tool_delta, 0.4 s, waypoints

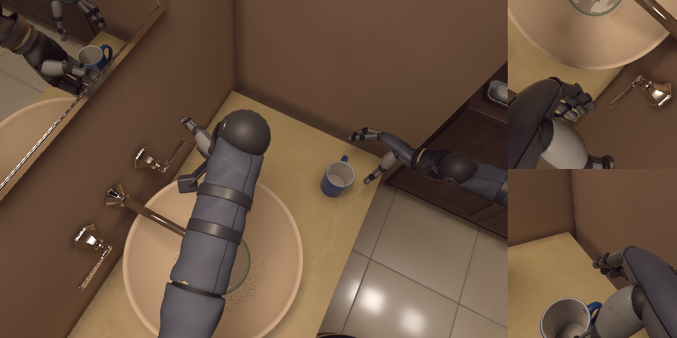R 297 819 384, -63 77 -7, -28 -14 95, 96, tips 15 -12 123, 21 106 124, 4 106 125, -13 107 122, -28 104 102. L -97 610 331, -63 41 66, -35 -91 23, 62, tips 15 -8 124, 21 -85 125, 4 -86 125, -12 -87 121, -28 -88 109. Camera 1784, 3 92 39, 100 -3 0

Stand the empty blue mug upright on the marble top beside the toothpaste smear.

R498502463500500500500t500500500i500500501m500500500r500501500l500500500 L500500500500500500501t500500500i500500500r500500500l500501500
